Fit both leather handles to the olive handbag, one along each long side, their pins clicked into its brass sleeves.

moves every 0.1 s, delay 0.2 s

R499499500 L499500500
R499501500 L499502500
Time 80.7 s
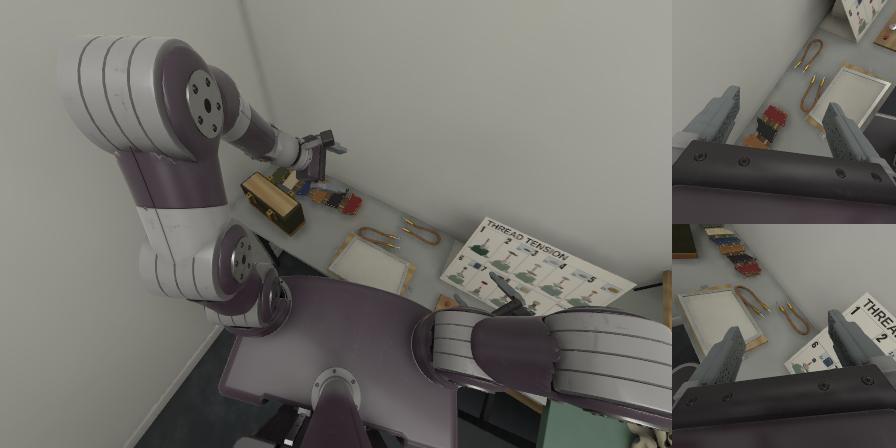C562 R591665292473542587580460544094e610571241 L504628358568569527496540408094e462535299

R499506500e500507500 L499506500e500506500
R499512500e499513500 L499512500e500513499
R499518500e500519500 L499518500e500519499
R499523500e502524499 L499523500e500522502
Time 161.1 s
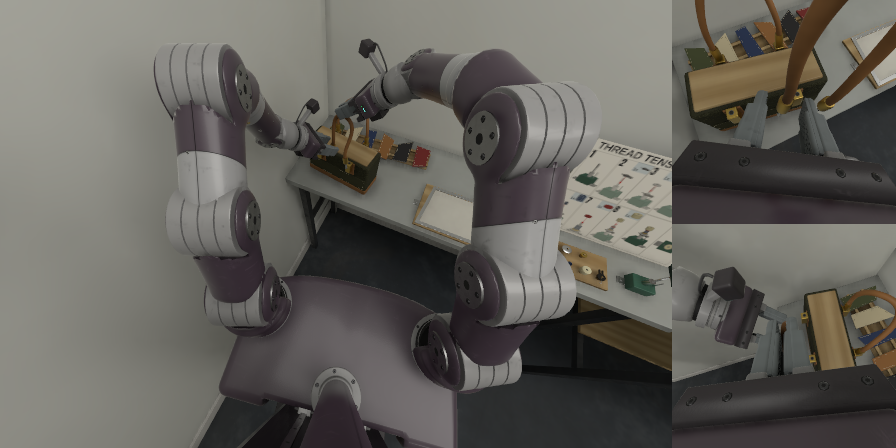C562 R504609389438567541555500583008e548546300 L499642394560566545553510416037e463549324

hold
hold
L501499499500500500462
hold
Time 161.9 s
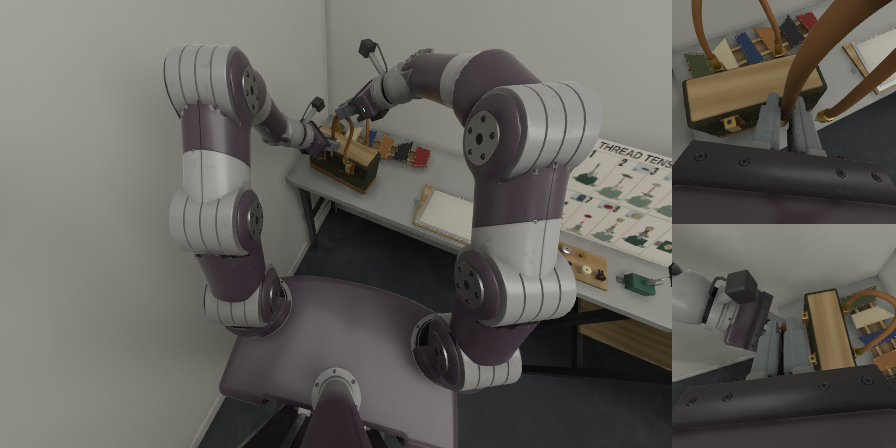C562 R504609389438567541555501583008e548546300 L500642395560565546553510416014e463549324

R502499499500501500500 L500497499500499500500
R505499501501503501500 L500494499499497500500
R509498504502505502500 L500489499498495500500
R514498506502507502500 L500484499497492501500
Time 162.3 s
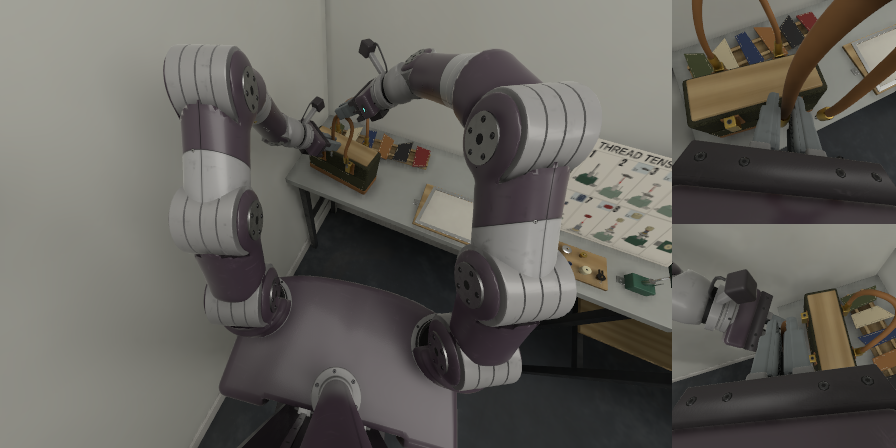C562 R505609389438567542556501583008e548545300 L500641395560565547554510416014e464549324

R516499507502508502500 L500479499497490501500
R518499508503509502500 L500474499496488501500
R518498508503510502500 L500472499494486501500
R518498509503510503500 L500471499494485501500
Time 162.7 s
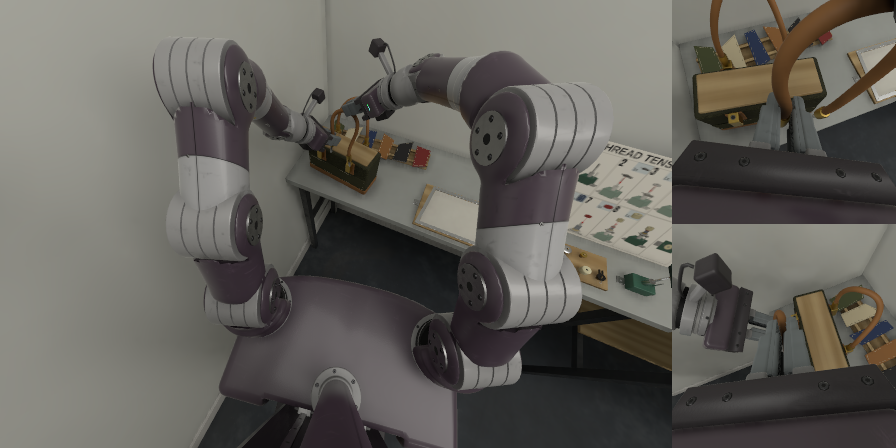C562 R510608393441563550565500576008e550545299 L500634395553568551564507424014e465543317

R518499509503509503500 L499473499495486500500
R517499508502509502500 L499477499496489500500
R514498506502508502500 L499483500497491501500
R510499504502506502500 L500488500498494501500
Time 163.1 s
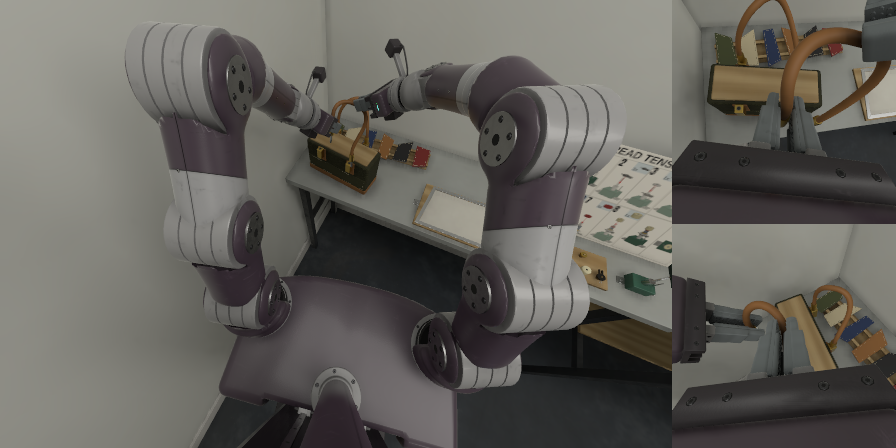C562 R518608397446558561575500567008e552545299 L499623395542573555579501438014e467537309

R506499502 L500492500499497500500
L500496499
R500499499
hold
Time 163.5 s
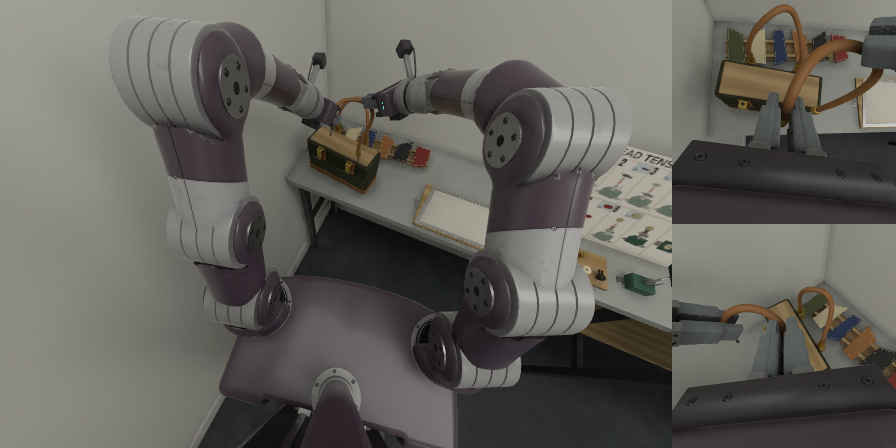C562 R522607399449556566579500561008e552545298 L499618396537574556583500444014e467536307

hold
hold
hold
L501500498
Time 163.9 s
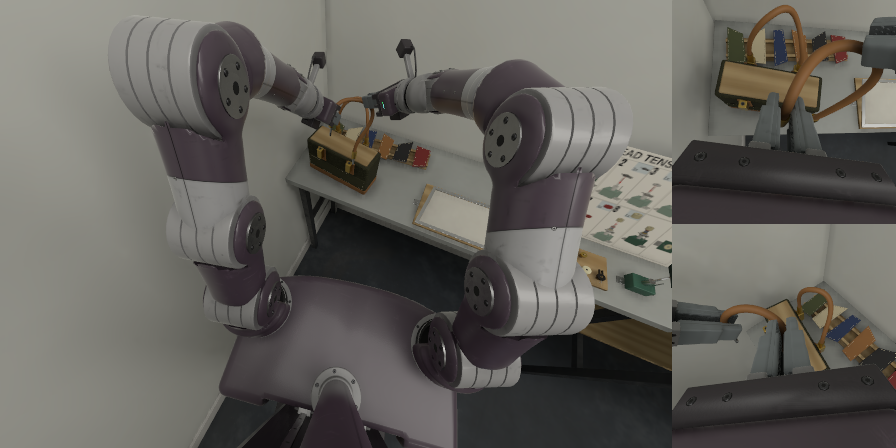C562 R522607399449556566579500561008e552545298 L499618396537574556583500444014e467536307

hold
L500499498
hold
hold
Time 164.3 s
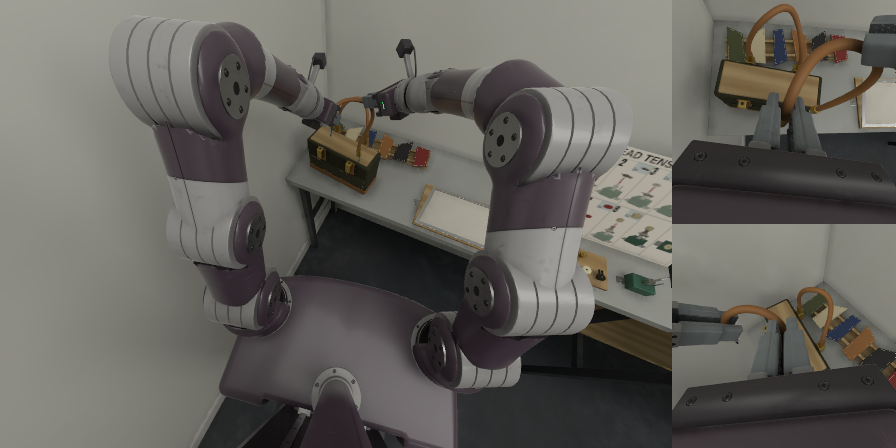C562 R522607399449556566579500561008e552545298 L499619395537574556583500444014e467536306

hold
hold
hold
hold
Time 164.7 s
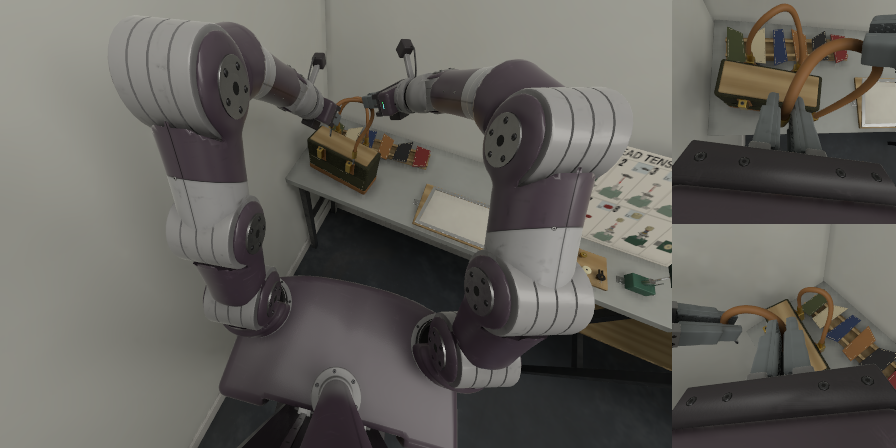C562 R522607399449556566579500561008e552545298 L499619395537574556583500444014e467536306

hold
hold
hold
hold
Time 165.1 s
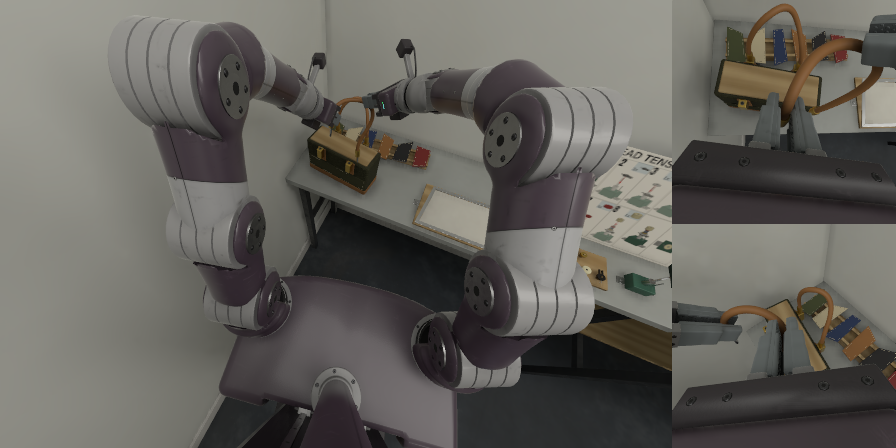C562 R522607399449556566579500561008e552545298 L499619395537574556583500444014e467536306

R500510489501502500530
R500521480501503501500
R500530473502503501500
R499536471502503501500
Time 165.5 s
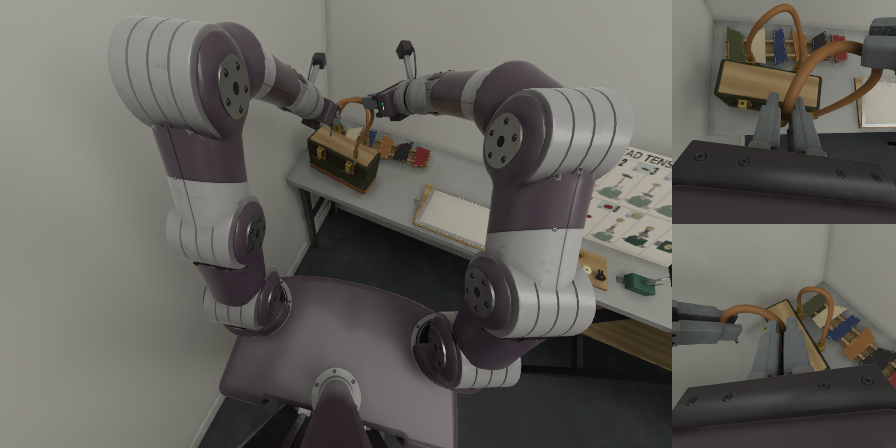C562 R522611396450555567580500560035e552545296 L499619395537574555583500444014e467536306

R500541474502504501500
R500544479502505502500
R500546485503505502500
R500545490503504502500
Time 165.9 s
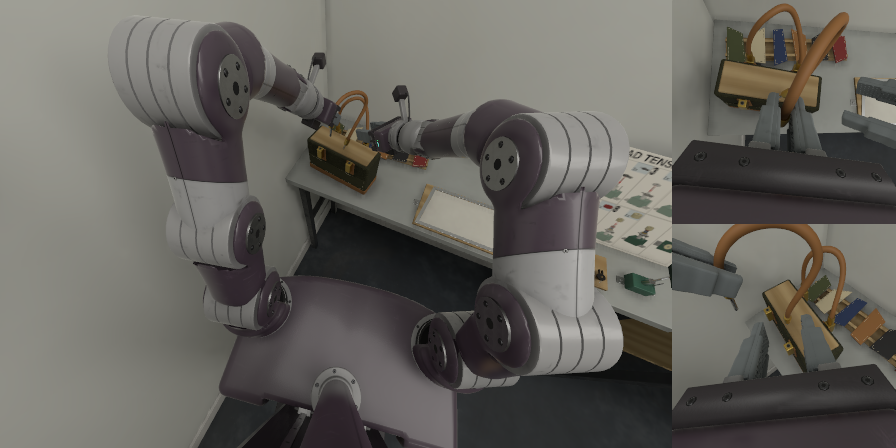C562 R521626386453551572583500555038e551551293 L499618395537574556583500444014e467536307

R501536493502504501500
R501525495502503501500
R500513497
R500504498
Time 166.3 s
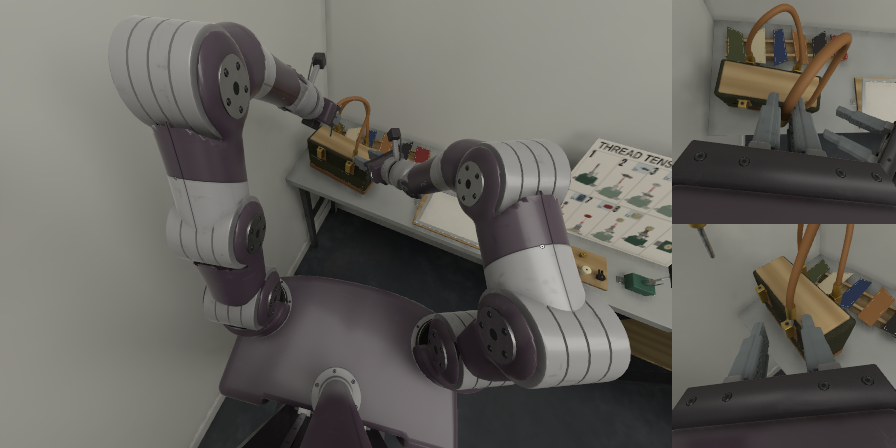C562 R521644382456547576587500550038e550561297 L499619395537574556583500444014e467536306

hold
hold
hold
hold
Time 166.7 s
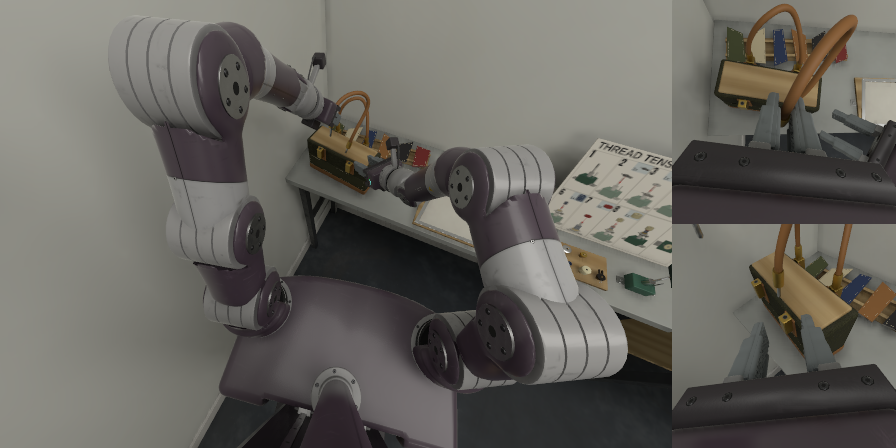C562 R521646382456546577587500549038e550562298 L499619395537574556583500444014e467536307

hold
hold
hold
hold
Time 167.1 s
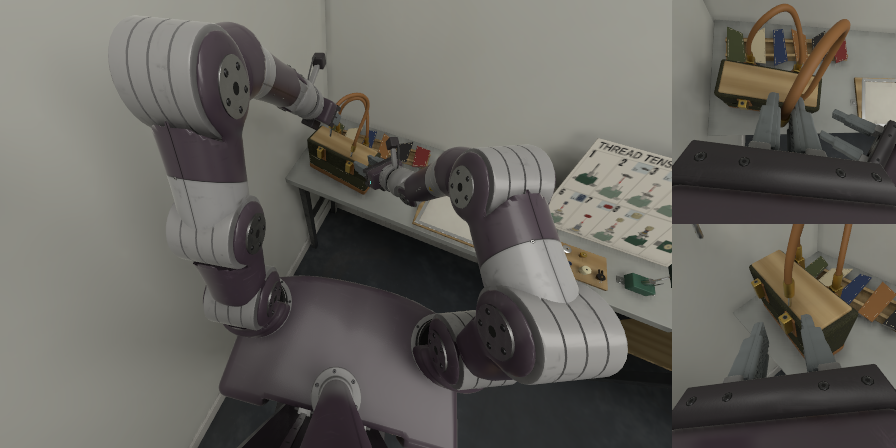C562 R521646382456546577587500549038e550562298 L499619395537574556583500444014e467536307

hold
hold
hold
hold
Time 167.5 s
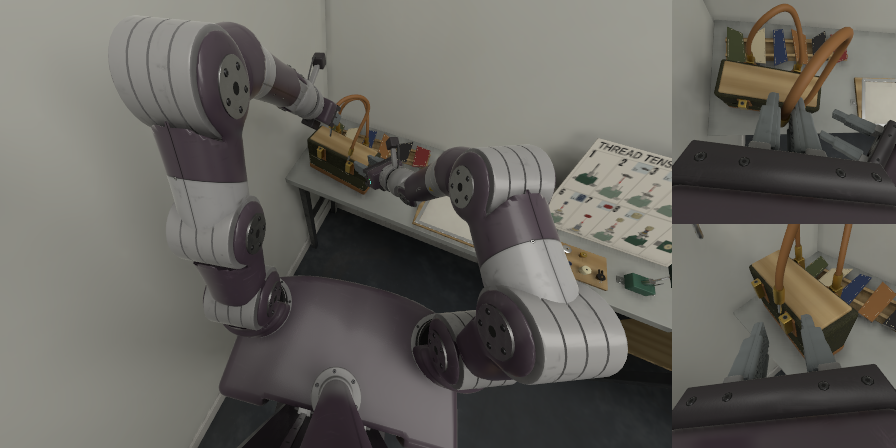C562 R521646382456546577587500549038e550562298 L499619395537574556583500444014e467536307

hold
hold
hold
hold
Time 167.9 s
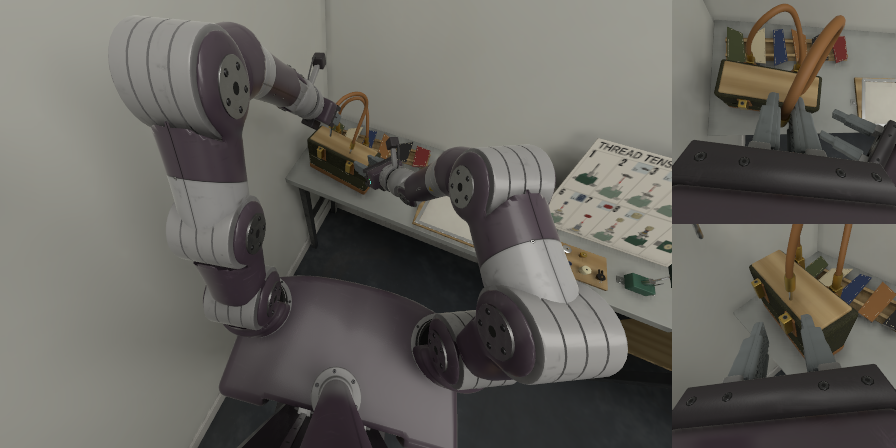C562 R521646382456546577587500549038e550562298 L499619395537574556583500444014e467536307

hold
hold
hold
hold
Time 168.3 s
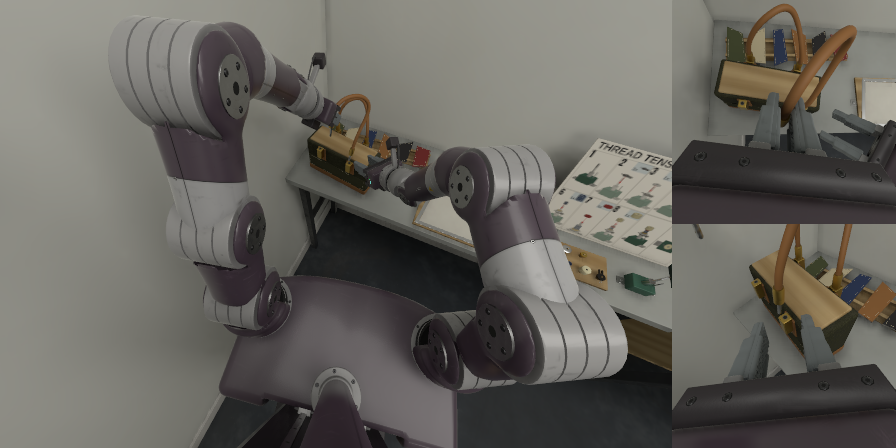C562 R521646382456546577587500549038e550562298 L499619395537574556583500444014e467536307

hold
hold
hold
hold
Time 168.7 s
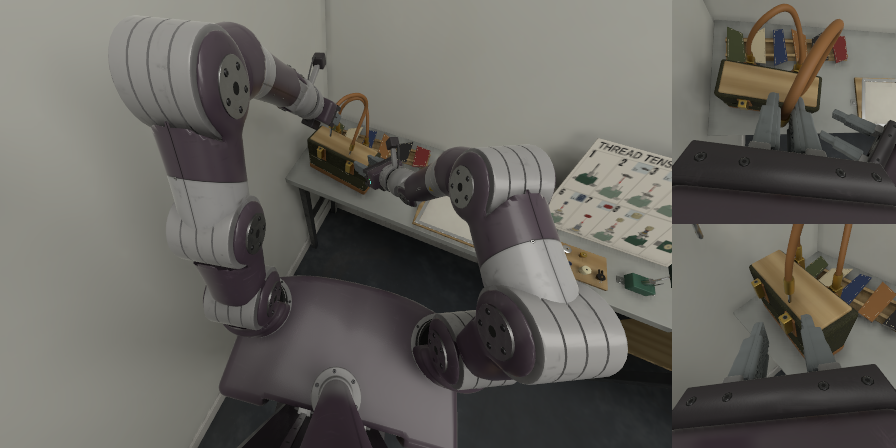C562 R521646382456546577587500549038e550562298 L499619395537574556583500444014e467536307

hold
hold
hold
hold
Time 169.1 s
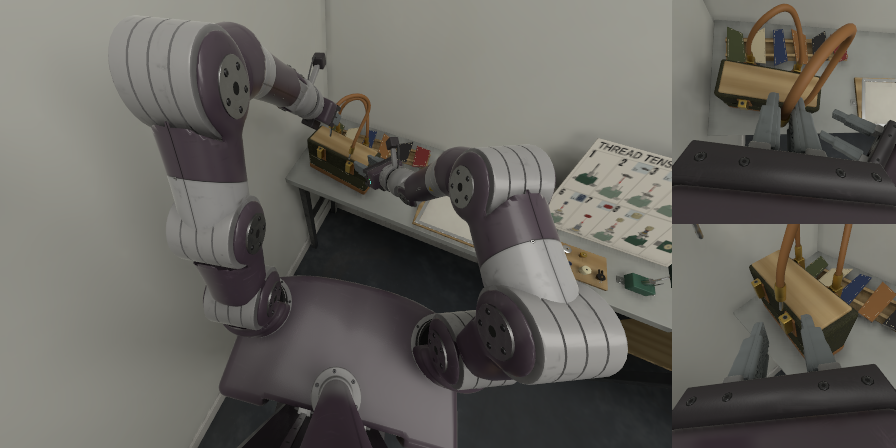C562 R521646382456546577587500549038e550562298 L499619395537574556583500444014e467536307

hold
hold
hold
hold
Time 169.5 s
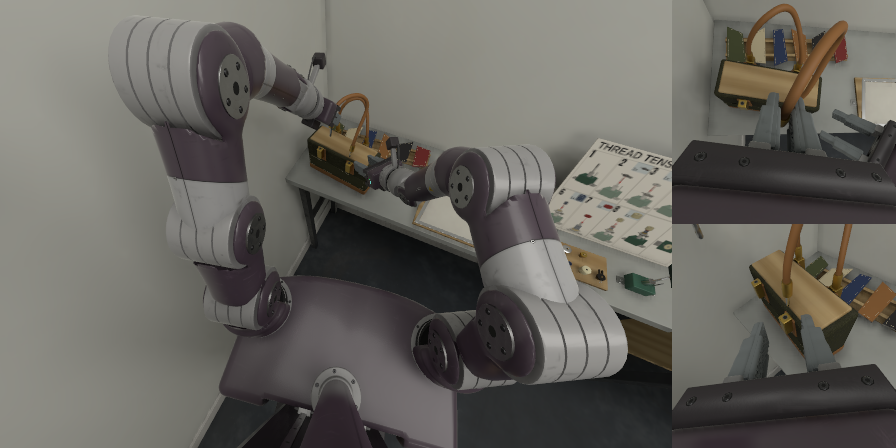C562 R521646382456546577587500549038e550562298 L499619395537574556583500444014e467536307

hold
hold
hold
hold
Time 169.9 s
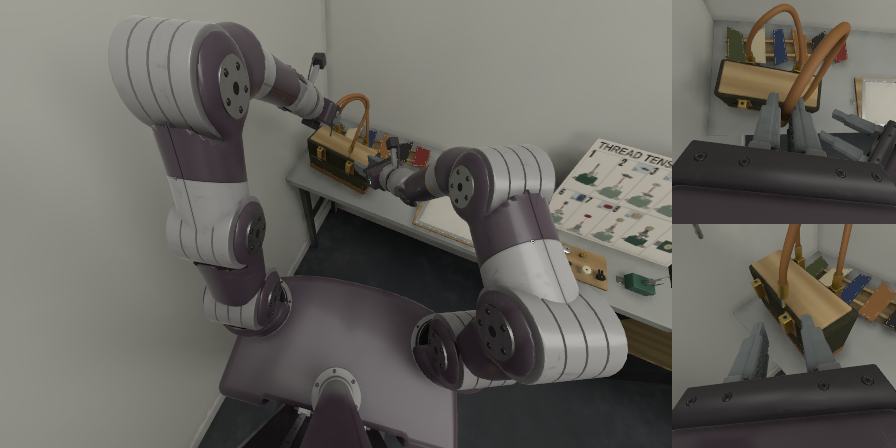C562 R521646382456546577587500549038e550562298 L499619395537574556583500444014e467536307

hold
hold
hold
hold
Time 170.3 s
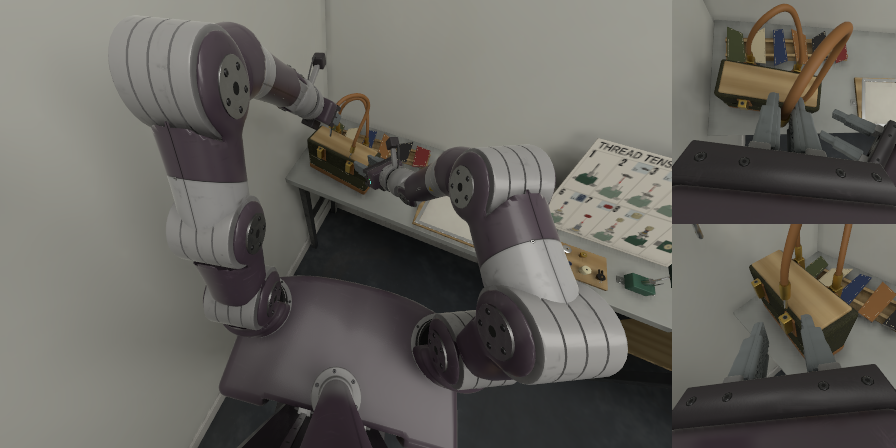C562 R521646382456546577587500549038e550562298 L499619395537574556583500444014e467536307

hold
hold
hold
hold
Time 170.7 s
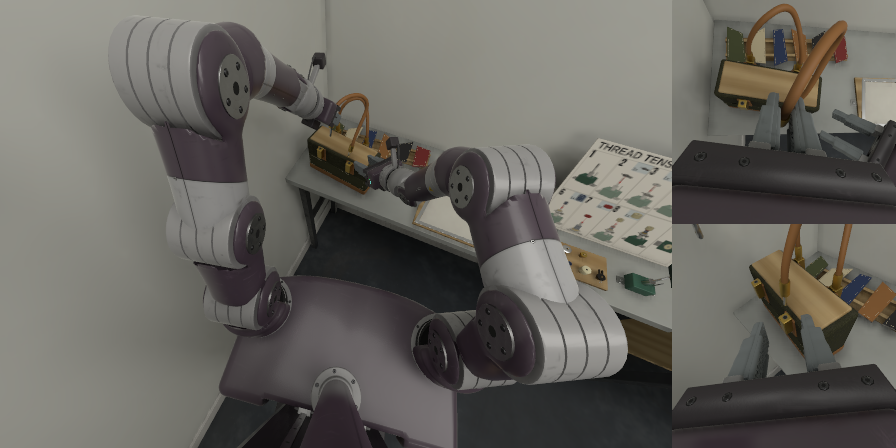C562 R521646382456546577587500549038e550562298 L499619395537574556583500444014e467536307

hold
hold
hold
hold
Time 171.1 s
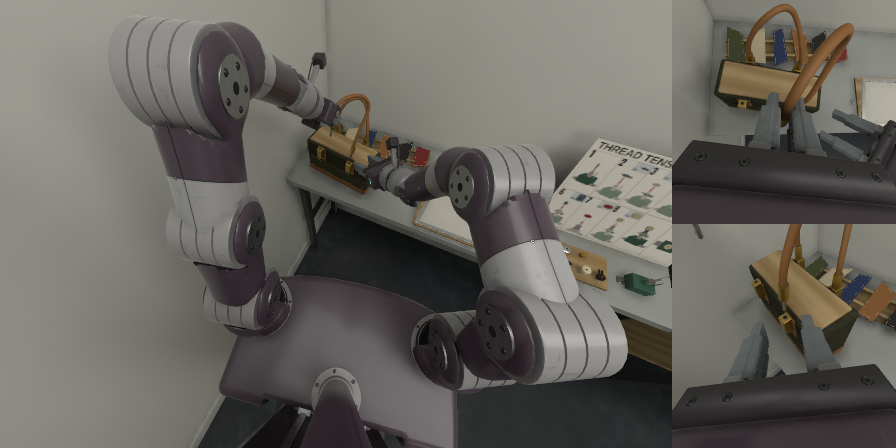C562 R521646382456546577587500549038e550562298 L499619395537574556583500444014e467536307

hold
hold
hold
hold
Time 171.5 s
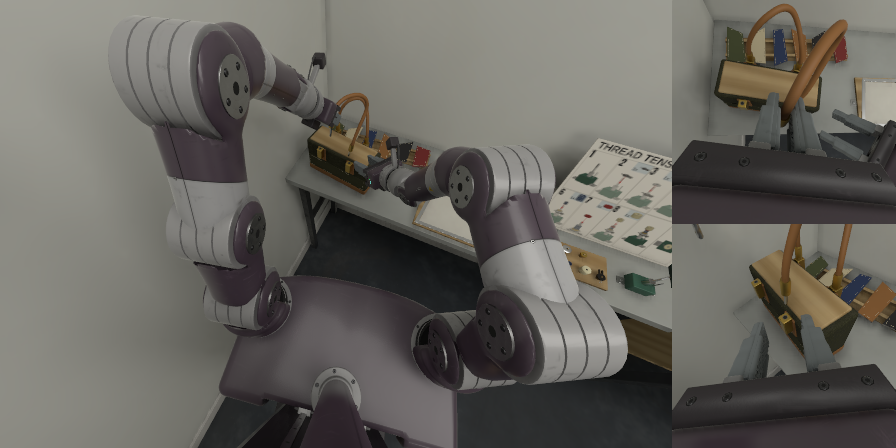C562 R521646382456546577587500549038e550562298 L499619395537574556583500444014e467536307

hold
hold
hold
hold
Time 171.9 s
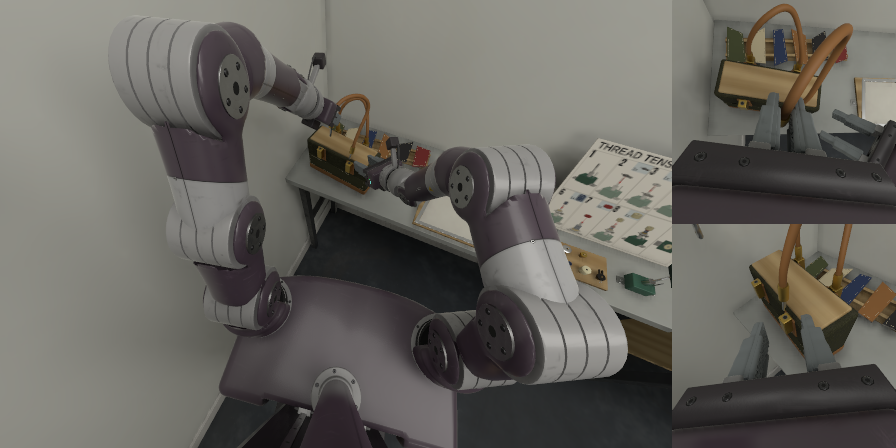C562 R521646382456546577587500549038e550562298 L499619395537574556583500444014e467536307

hold
hold
hold
hold
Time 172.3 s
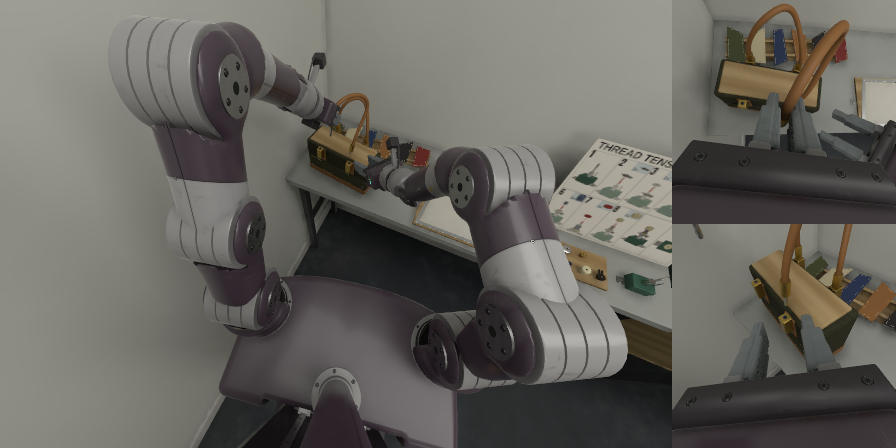C562 R521646382456546577587500549038e550562298 L499619395537574556583500444014e467536307

hold
hold
hold
hold
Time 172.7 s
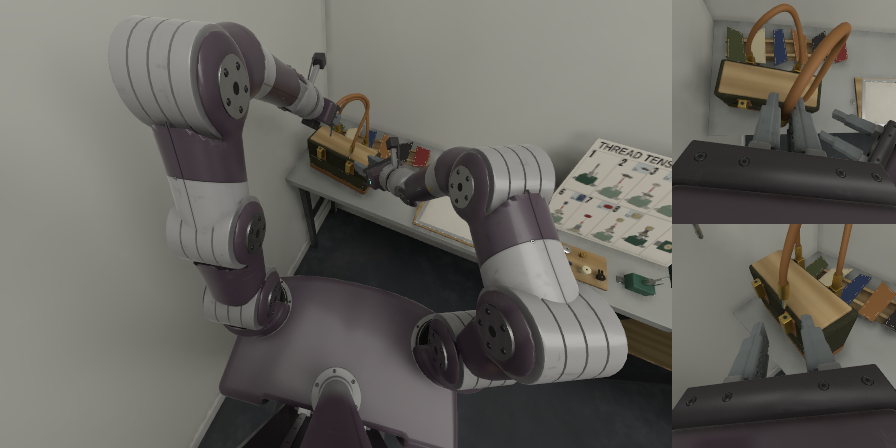C562 R521646382456546577587500549038e550562298 L499619395537574556583500444014e467536307

hold
hold
hold
hold
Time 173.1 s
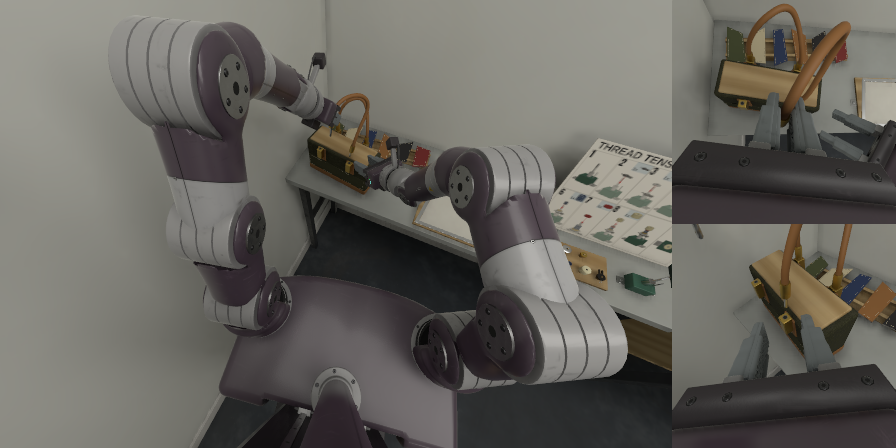C562 R521646382456546577587500549038e550562298 L499619395537574556583500444014e467536307

hold
hold
hold
hold
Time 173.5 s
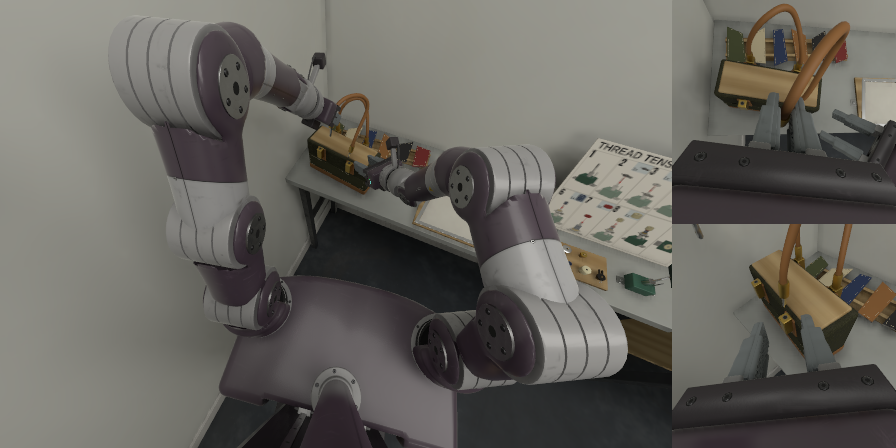C562 R521646382456546577587500549038e550562298 L499619395537574556583500444014e467536307

hold
hold
hold
hold
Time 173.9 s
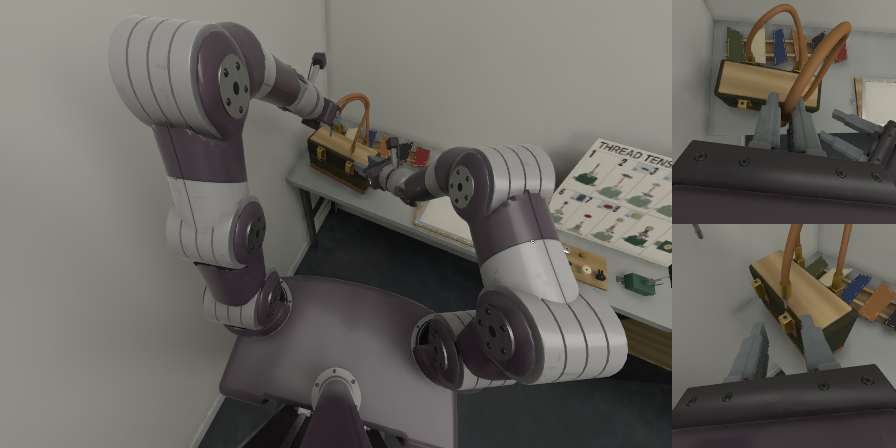C562 R521646382456546577587500549038e550562298 L499619395537574556583500444014e467536307

hold
hold
hold
hold
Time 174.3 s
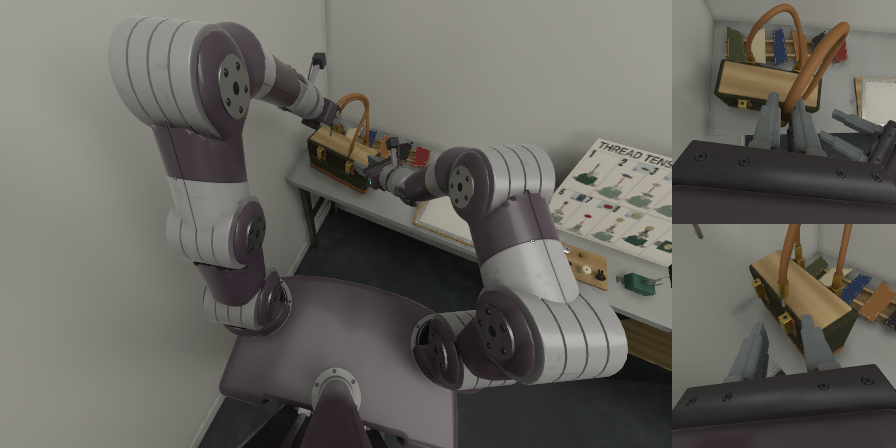C562 R521646382456546577587500549038e550562298 L499619395537574556583500444014e467536307

hold
hold
hold
hold
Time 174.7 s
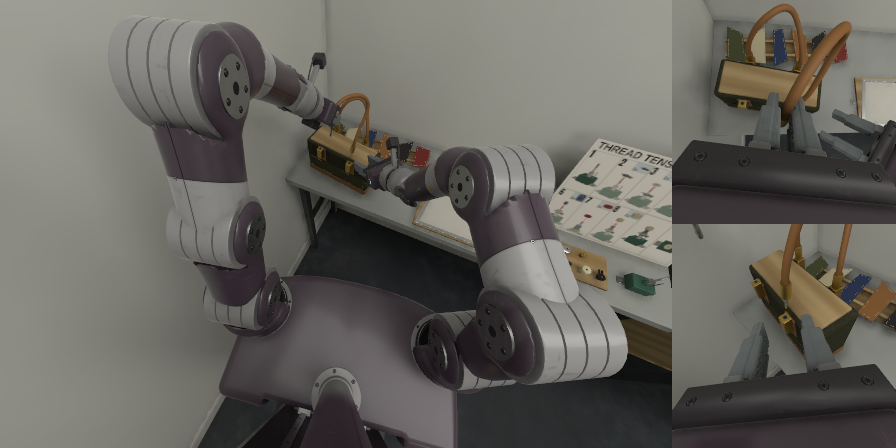C562 R521646382456546577587500549038e550562298 L499619395537574556583500444014e467536307

hold
hold
hold
hold
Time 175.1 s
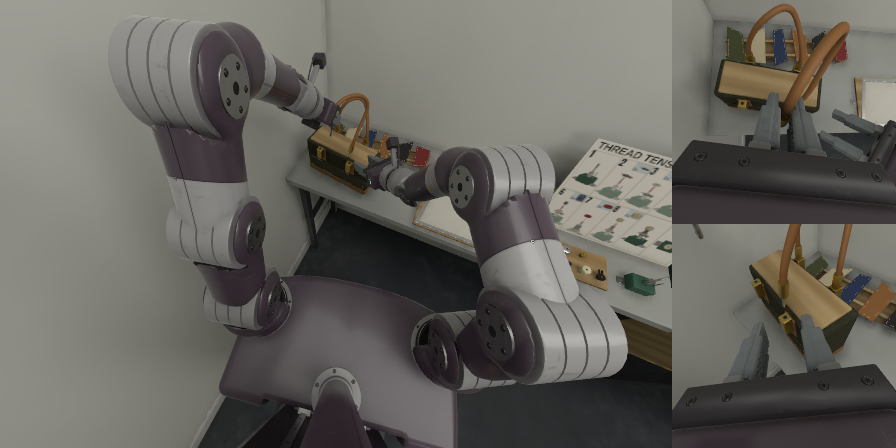C562 R521646382456546577587500549038e550562298 L499619395537574556583500444014e467536307

hold
R495498512498500499500
R489498525497500498500
R486499531496500498500
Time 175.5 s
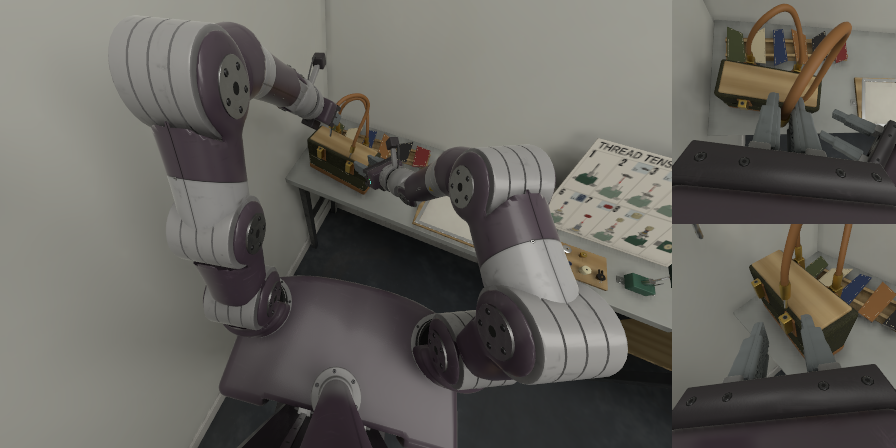C562 R521646383456547577587500549038e549563299 L499619395537574556583500444014e467536307

R485498531497500498500
R486498526
R489498519500501500500
R494498510
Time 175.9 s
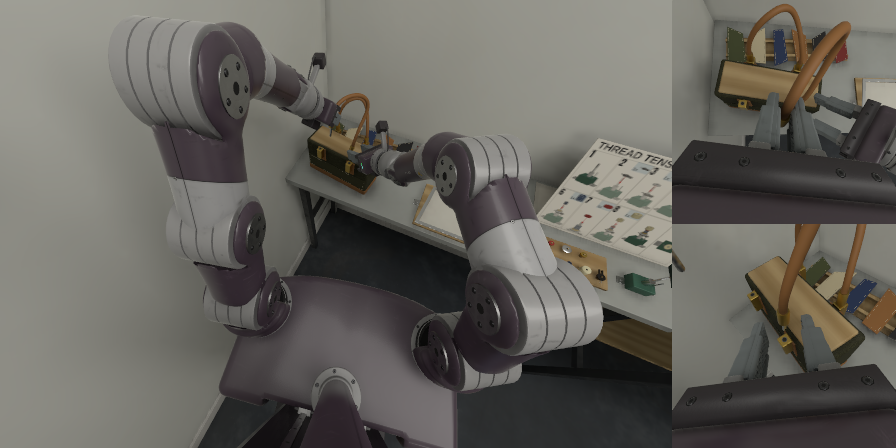C562 R515646396458552574587500550038e546566306 L499619395537574556583500444014e467536306

hold
R500499499500500500500
hold
hold
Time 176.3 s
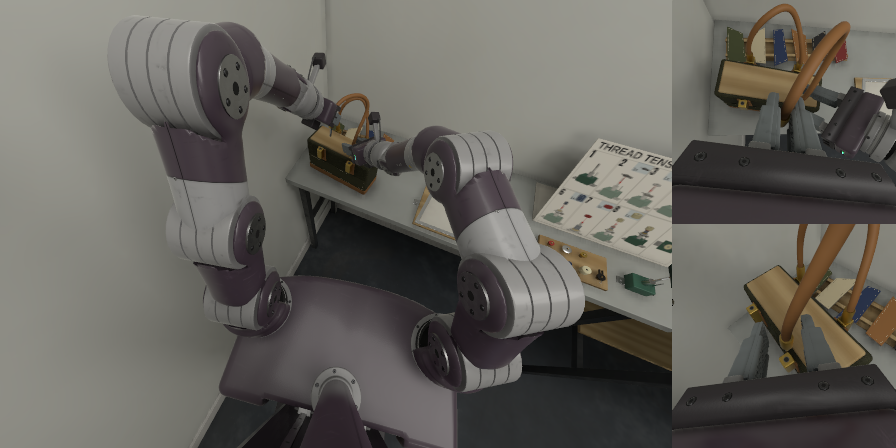C562 R513646400458552574587500549038e545567308 L499619395537574556583500444014e467536306

hold
hold
hold
hold
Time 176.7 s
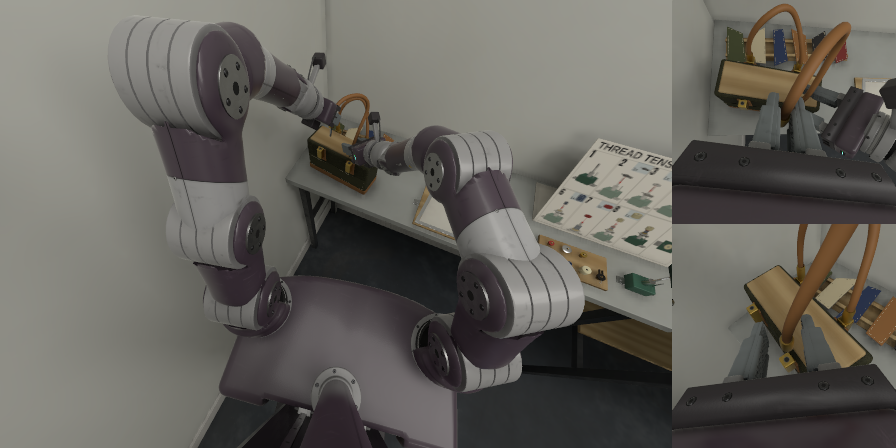C562 R513646400458552574587500549038e544567308 L499619395537574556583500444014e467536306

hold
hold
hold
hold
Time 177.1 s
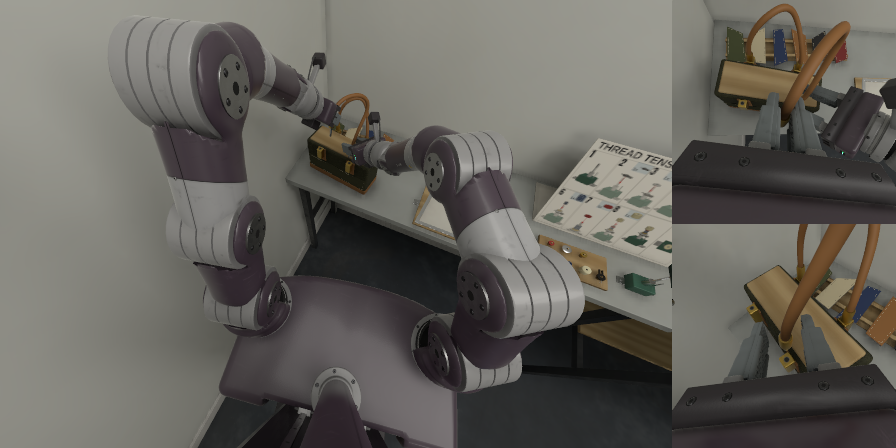C562 R513646400458552574587500549038e544567308 L499619395537574556583500444014e467536306

hold
hold
hold
R501499499500500500462
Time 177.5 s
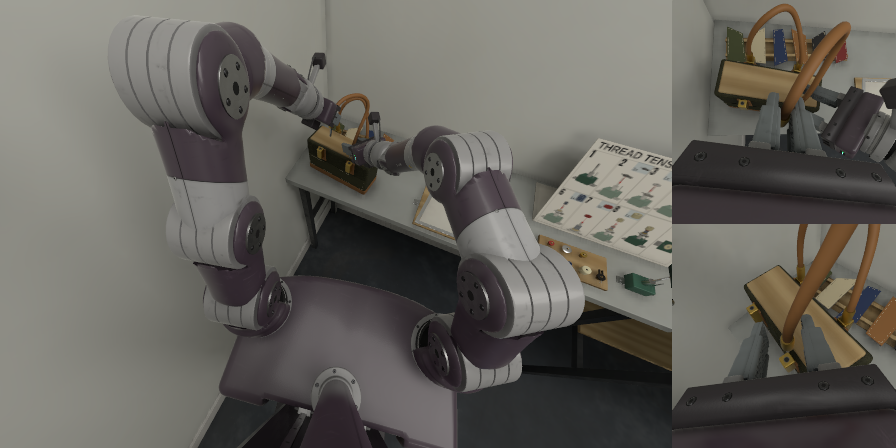C562 R513646400458552574587500549038e544567308 L499619395537574556583500444014e467536306

hold
hold
hold
R499498497 L500501499
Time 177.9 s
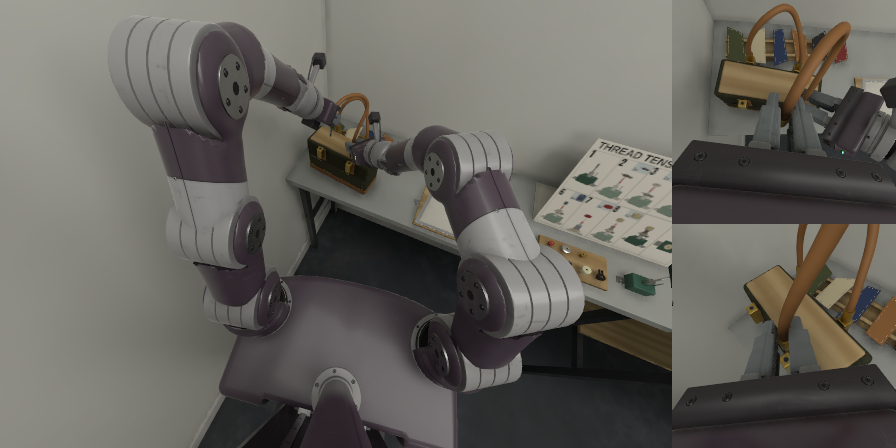C562 R513646400458552574587500549015e545567308 L499619395537574556583500444014e467536306

R495497491499500499500 L496511501502500499500
R490497485497500498500 L492522504504501497500
R487496481495501498500 L488530506505501496500
R485495480495501497500 L486534508506501496500
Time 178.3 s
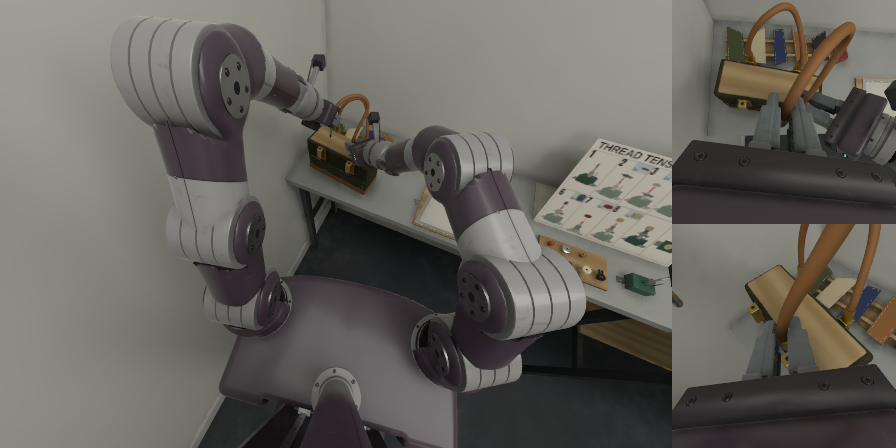C562 R511646398459554574587500549015e543565306 L498622396538573556583500444014e466538310

R486496480495500497500 L486535508506500497500
R487496481496500498500 L486533507506500497500
R490496484497500498500 L489527505505500497500
R492497487497500498500 L492520503504500498500
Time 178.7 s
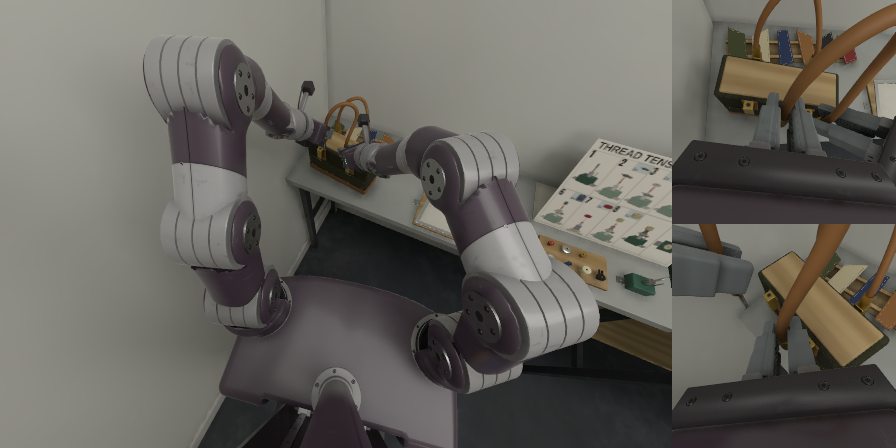C562 R506644390462560570588500548015e540561300 L492637399543567561582500443014e464547320

L496510501
R499499497
hold
hold
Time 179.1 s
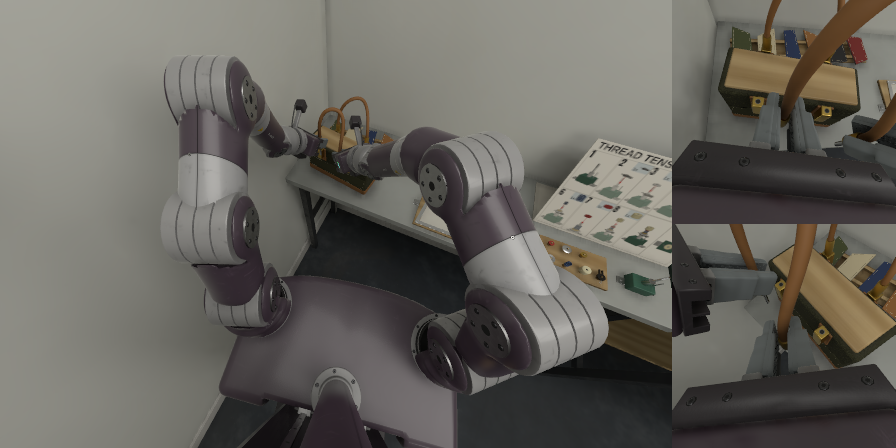C562 R503643386463563568588500548015e539559298 L489645401544563564582500443014e463552323

hold
R501499501 L500500500
R506501509 L500502509500501500500
R513504517 L499505520
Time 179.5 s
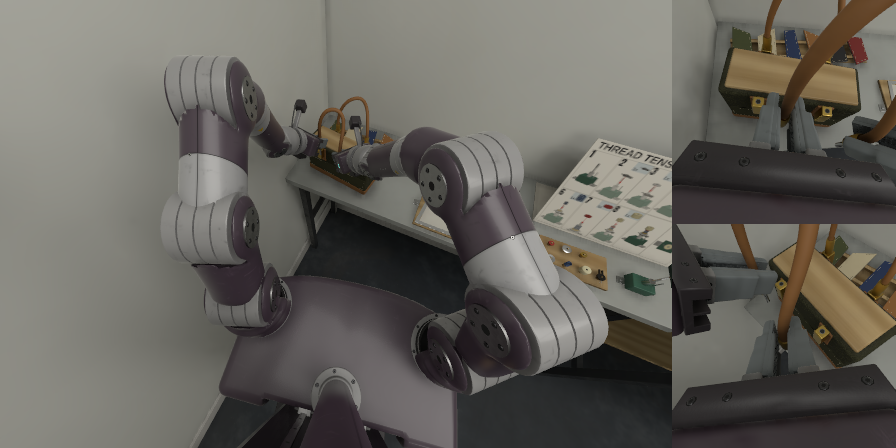C562 R503643386463563568588500548015e539559298 L489645401544563564582500443014e463552324

R517506524500500501500 L498507528500500499500
R518506525 L498507527
R514506517 L499507519501500499500
R509506509 L499507510
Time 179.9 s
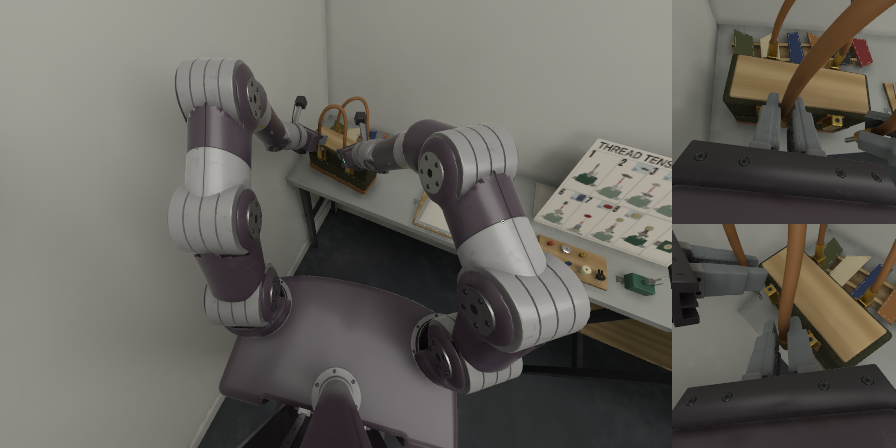C562 R508646394462563568588501548015e541561307 L489648410546563563581499442014e462558331

R504508503 L499508503501500500500
R502510500 L500509500
R501511499 L501510499
R501510499 L501510499
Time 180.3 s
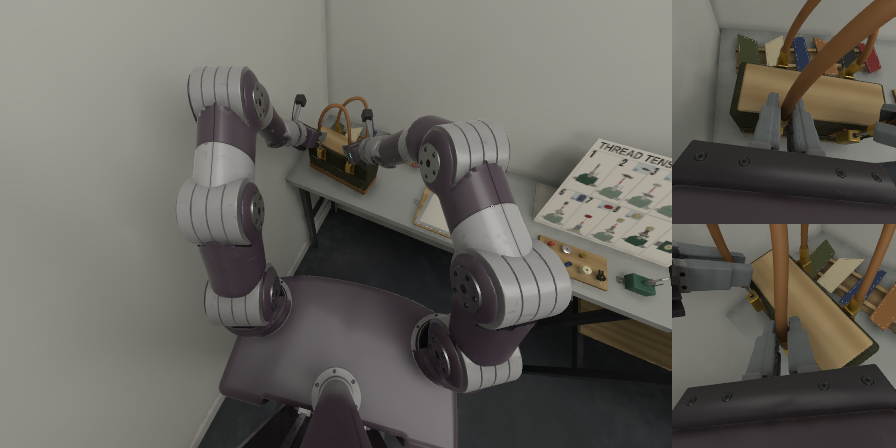C562 R511650399462563568588501548015e542565310 L488652415546562563581499442014e461562335

R500506499 L501506499
hold
hold
R500503499 L501506499
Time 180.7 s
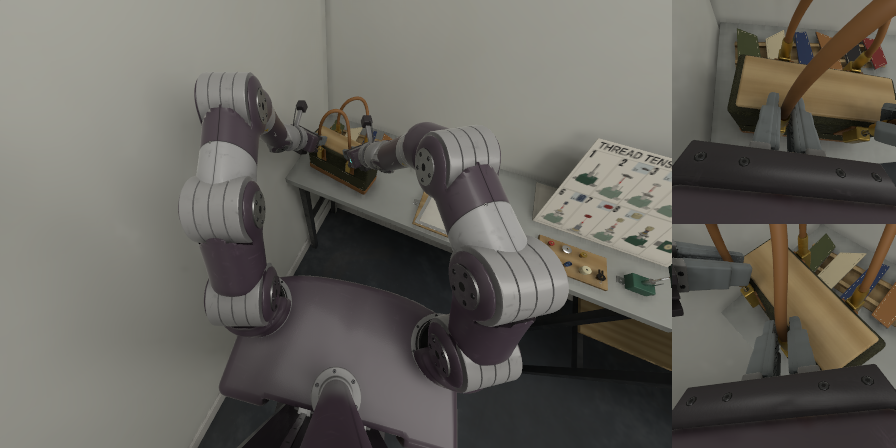C562 R511653399463563568588500548015e542567311 L488656415546562563581500442014e462564336

R500509499 L501513499
R500512499 L501514499
R500510499 L501512499
R500509499 L501516499
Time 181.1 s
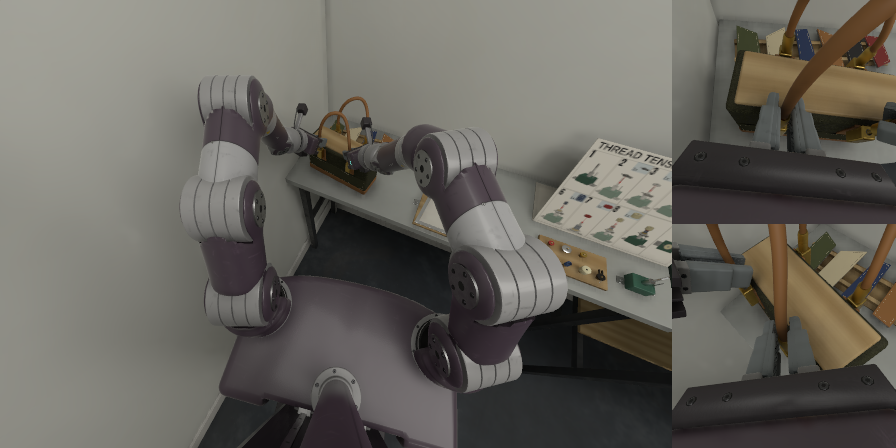C562 R511655399463563568588500548015e542570312 L488659415546562564581500442014e461567338

L501519499
R500503500 L501518499
hold
hold
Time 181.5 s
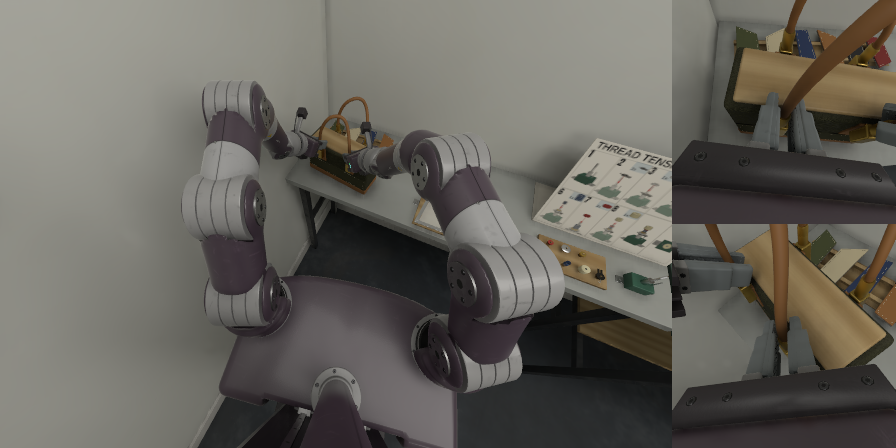C562 R511658400462562569588500548015e542572314 L488661416547560565581500442015e461569340

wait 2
R500506500 L500510499
R500509500 L500506499
R500513499 L500503499
R500515499 L501500499
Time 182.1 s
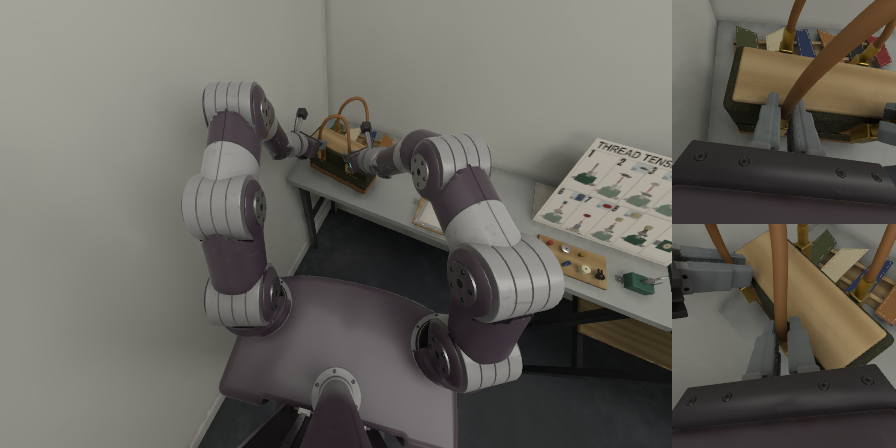C562 R511658400462562569588500548015e542572314 L488660416546561565581500442014e461569340

R500515499 L501499499
hold
hold
R500509499 L500500499
R500505499 L500501499
